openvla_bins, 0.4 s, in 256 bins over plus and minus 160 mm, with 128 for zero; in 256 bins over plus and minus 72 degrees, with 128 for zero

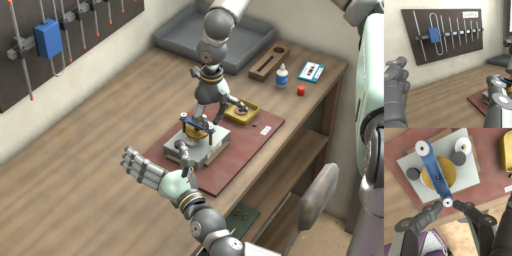R 51 -16 1738, 1 76 65, 81 -39 44, 15, tips 0 -17 145, 23 101 131, 0 16 146, -23 102 129. L -85 58 1502, -51 -66 55, 81 -17 55, 126, tips 0 76 145, 23 -74 147, 0 -74 147, -23 -74 147. Base. Camera 1249, -1 -76 -65

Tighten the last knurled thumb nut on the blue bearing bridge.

128 128 127 128 59 68 31 128 128 128 128 128 128 128 128 128 128 128 128 128 128 128 128 128 128 255 128 128 128 128 128 128 128 128 128 128 128 128 128 128 128
